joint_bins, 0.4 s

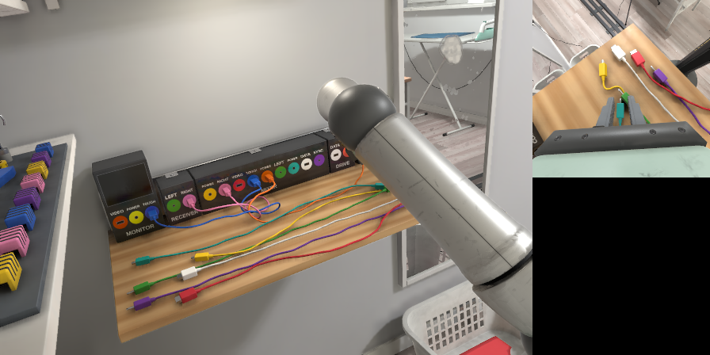R joints -5 48 -52 75 7 80 102, 506 -318 41, -40 -30 -87, -60 80 0, 24. Torso joints 460. Base. Camera -17 473 482, 72 -57 -40, -66 -73 -15

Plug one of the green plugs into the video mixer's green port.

115 106 131 163 109 85 89 55 128 128 128 128
